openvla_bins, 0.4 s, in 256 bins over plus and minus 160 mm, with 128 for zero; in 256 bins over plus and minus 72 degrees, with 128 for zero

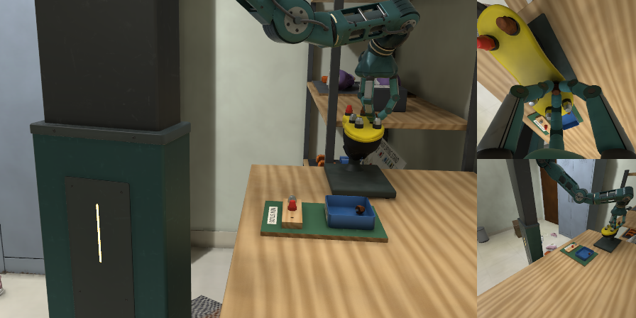R 333 -109 1227, 4 96 27, 43 23 -87, 12, tips 0 -14 153, 12 7 152, -13 7 152. Base. Camera 1207, 1 -97 -25

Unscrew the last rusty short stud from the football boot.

128 127 128 127 77 114 1 128 128 128 128 128 128 128 128 128 128 128 128
